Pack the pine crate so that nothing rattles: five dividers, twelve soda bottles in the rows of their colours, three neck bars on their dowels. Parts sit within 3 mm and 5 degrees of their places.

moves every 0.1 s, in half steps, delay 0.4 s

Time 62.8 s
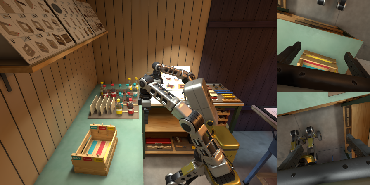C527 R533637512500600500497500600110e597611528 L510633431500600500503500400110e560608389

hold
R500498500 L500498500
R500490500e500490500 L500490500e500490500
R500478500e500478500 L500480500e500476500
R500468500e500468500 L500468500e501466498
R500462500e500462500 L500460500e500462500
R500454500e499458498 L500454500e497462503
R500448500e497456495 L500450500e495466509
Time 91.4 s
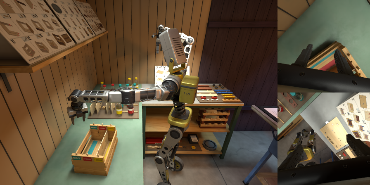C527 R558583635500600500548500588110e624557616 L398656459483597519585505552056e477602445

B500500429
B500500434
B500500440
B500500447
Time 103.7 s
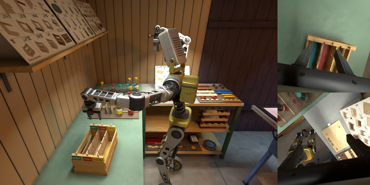C527 R543583631500600500536500593110e608557621 L430654461502597524600500492056e496601423

L511502609500498500500e471480550
L511502609e470484556
L509502609500498500500e470488560
L509502609502498501500e471488565
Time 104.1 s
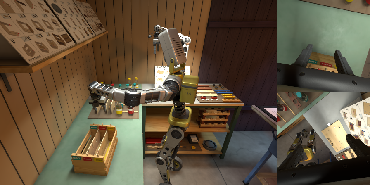C527 R543583631500600500536500593110e608557621 L432655486502597525600499494056e490599431

L509500609502498501500e473488571
L509500607
L509500609500498500500
L509502609
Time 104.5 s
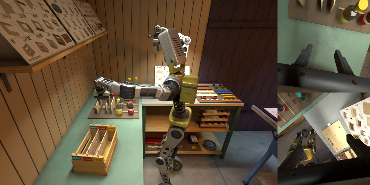C527 R543583631500600500536500593110e608557621 L434655510502597525600500495056e483595445

L511502609502498501500
L509500607
L508502604499498502500
L509502600
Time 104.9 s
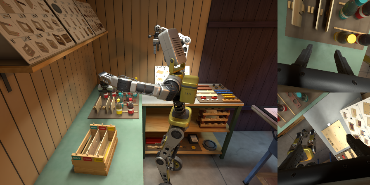C527 R543583631500600500536500593110e608557621 L436656534502597524600499497056e478595464

L509502579500498500500
L506500554502498501500
L501500527
hold
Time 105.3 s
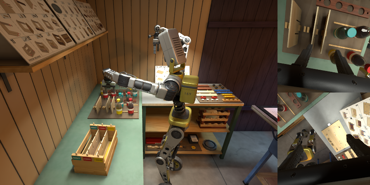C527 R543583631500600500536500593110e608557621 L438656560501597524600500498056e478597485

hold
hold
L499526496500500500468
L498554493
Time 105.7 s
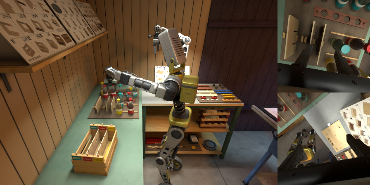C527 R543583631500600500536500593110e608557621 L438656565501597525600500499056e479598492

L496578493500498500500e494528498
L497588497
L502592499
L500584500
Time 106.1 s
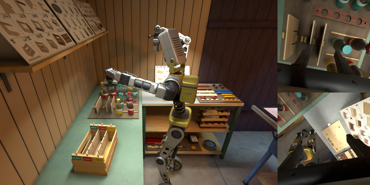C527 R543583631500600500536500593110e608557621 L438662564501597525600500499026e478601491

L498564499
L500544500
L502522501
L500506500
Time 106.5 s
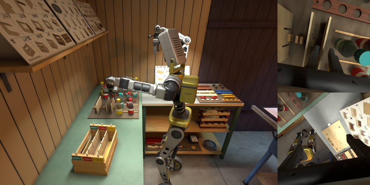C527 R543583631500600500536500593110e608557621 L438681564500597525600500500024e477610493

hold
hold
L500500500500500500476
hold
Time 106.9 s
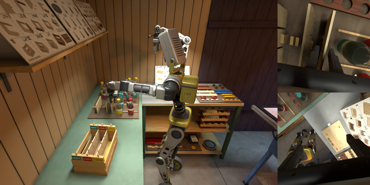C527 R543583631500600500536500593110e608557621 L438687564500597525600500500024e478614493

hold
hold
L500496500
L500478500
L500454500
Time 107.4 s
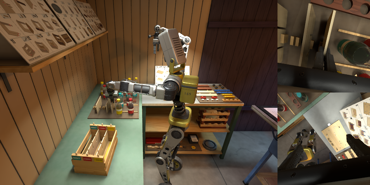C527 R543583631500600500536500593110e608557621 L438687564500597525600500500004e478614493

L501436498
L499424496
L495412488500496500500
L491406479500490500500
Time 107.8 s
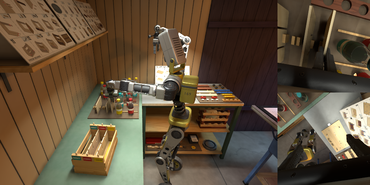C527 R543583631500600500536500593110e608557621 L438682564500597525600500500004e477611493

L486410461500484500500
L482420447500478500500
L475432433501474498500e505456445
L472446421499470498500e508460442
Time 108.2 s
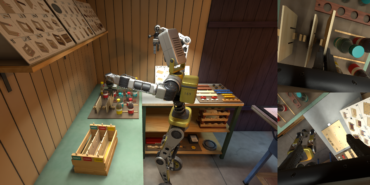C527 R543583631500600500536500593110e608557621 L436661560498597525600501505004e478601488

L470462415498466499500
L471474413500464500500
L469482412500466500500
L469488412500466500500
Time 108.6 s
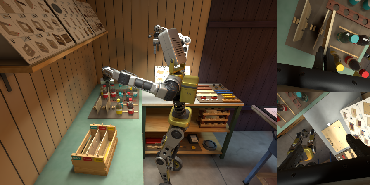C527 R543583631500600500536500593110e608557621 L432648547494597524597500523004e479591476

L471496413500464500500
L471500413498464499500
L469500412498466499500
L469500412500466500500e512498460
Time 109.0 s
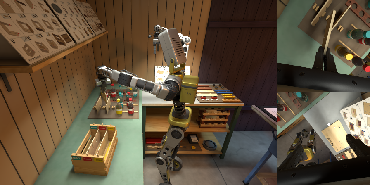C527 R543583631500600500536500593110e608557621 L425644527488597522587500548004e481588462

L469502412500466500500e513500462
L470500415500466500500e510508463
L472500415500466500500e508516465
L473500420500468500500
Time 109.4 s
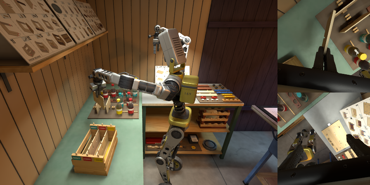C527 R543583631500600500536500593110e608557621 L418644507483597518571500570004e483588451

L478502438500476500500
L487500459498484499500
L493500479498490499500
hold
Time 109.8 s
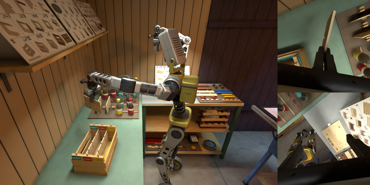C527 R543583631500600500536500593110e608557621 L412644489479597513551499586004e485590444

hold
hold
hold
hold
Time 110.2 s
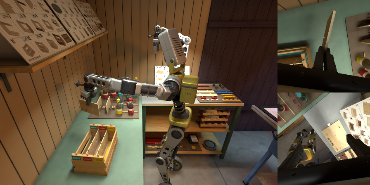C527 R543583631500600500536500593110e608557621 L410644483478597511544500590004e486591443

hold
L499500502
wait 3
B500500504
B500500516
B500500533
R499500498 L501500496 B500500548
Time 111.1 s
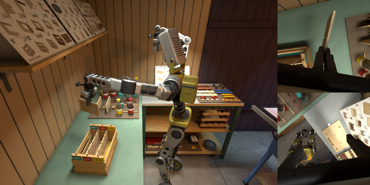C527 R543583631500600500536500593110e608557621 L410644483478597511544500590004e486591443

R497500497 B500500559
L501500496 B500500565
B500500564
B500500559
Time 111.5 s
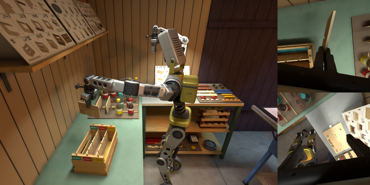C527 R533583627500600500527500596110e599557623 L414644467477597509535500594004e493591434

B500500549
L499498502 B500500535
R501500502 B500500517
L499498504
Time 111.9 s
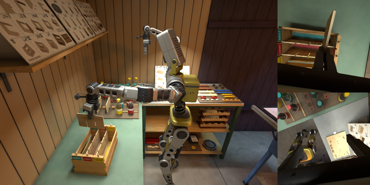C527 R511583614500600500506500600110e578557625 L430644433476597504514500599004e512591418

hold
R501500502 L499500502
hold
hold
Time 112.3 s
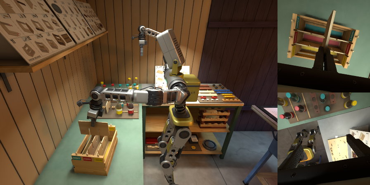C527 R507583611500600500502500600110e572557624 L434644426476597503510500600004e519591414

hold
L500528500
L502558501
L502572499
L501572498
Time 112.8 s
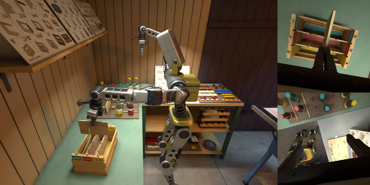C527 R507583611500600500502500600110e572557624 L434644426476597503510500600004e519591414

L500562500
L501552502
L502548501499500502500e495526495
L501548498e497526495
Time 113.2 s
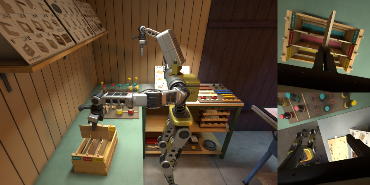C527 R507583611500600500502500600110e572557624 L434658426476597503510500600004e518596413

L500548500e494524498
L500550500
L500556500
L500558500
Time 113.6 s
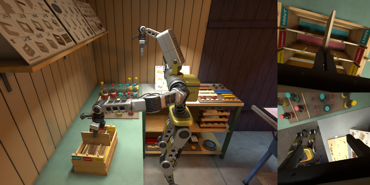C527 R507583611500600500502500600110e572557624 L434669426475597502510500600004e517601412

L500548500
L500534500
L500516500
hold
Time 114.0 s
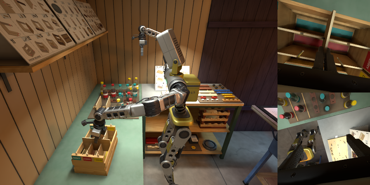C527 R507583611500600500502500600110e572557624 L434681426475597502510500600004e515607413

hold
L500506500500500500514
hold
hold
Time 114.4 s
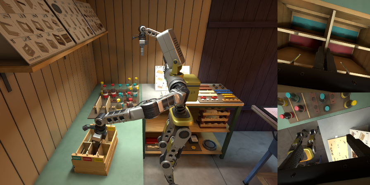C527 R508583611500600500502500600110e572557625 L434686426475597502510500600004e515609413

hold
L500494500
L500472500
L500446500
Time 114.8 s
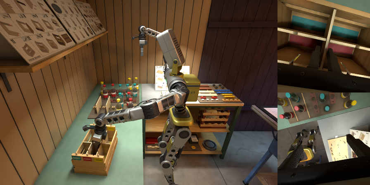C527 R507583611500600500502500600110e572557624 L434687426475597502510500600018e515609413

L500424500
L500412500
L500408500
L501410504501502498500e507460504
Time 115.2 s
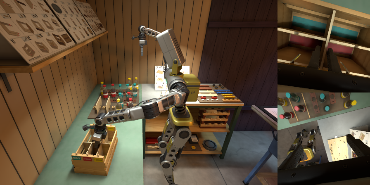C527 R507583611500600500502500600110e572557624 L434683426475597502510500600018e516607412

L497428526501512498500
L492452552500524500538
L487478567500532500500
L487496575500536500500
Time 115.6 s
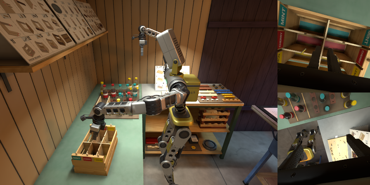C527 R507583611500600500502500600110e572557624 L434663426475597502510500600018e518599412

L487504575500536500500
L486502577500536500500
L488502578500536500500
L489504576500534500500
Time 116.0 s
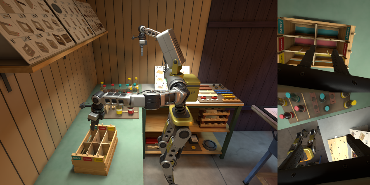C527 R507583611500600500502500600110e572557624 L432654440476597508532500595056e514596417

L489504576500534500500
L486502577500536500500
L486502577500536500500
L489502576500536500500
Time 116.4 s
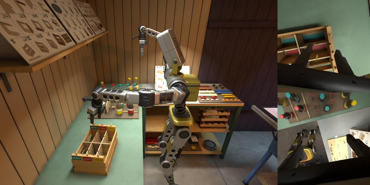C527 R507583611500600500502500600110e572557624 L429655455479597513554500584056e508597424

L490502572500534500500
L489502568502532501500
L493504554502526501500
L495502538500518500500
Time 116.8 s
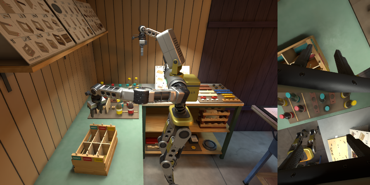C527 R507583611500600500502500600110e572557624 L426655472484597518575500566056e501599436

L497500518
hold
hold
hold
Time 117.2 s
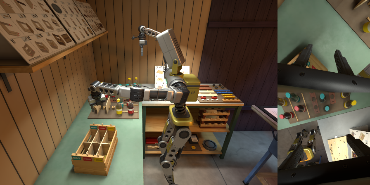C527 R507583611500600500502500600110e572557624 L424656486488597522588500548056e497602446

hold
hold
hold
hold
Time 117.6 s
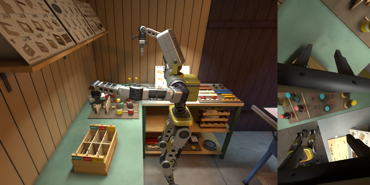C527 R507583611500600500502500600110e572557624 L424656487489597522589500546056e497602446

B500500496
B500500486
L500500500 B500500471
R501500502 L499500502 B500500457
B500500446
R501500502 L501500504500502500500 B500500438
R502500501 B500500432
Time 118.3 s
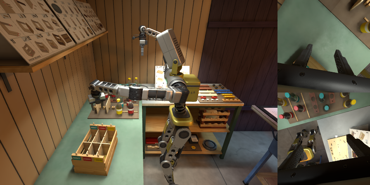C527 R510583613500600500505500600110e577557625 L423656492489597522590500543056e493602450

R502500501 B500500430
B500500432
B500500437
B500500446
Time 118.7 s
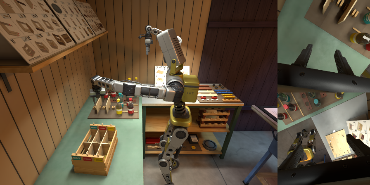C527 R527583624500600500522500598110e596557624 L421656520494597524596500526056e482602468

B500500457
L499500498 B500500470
R498500499 B500500485
R496500499 L497500495
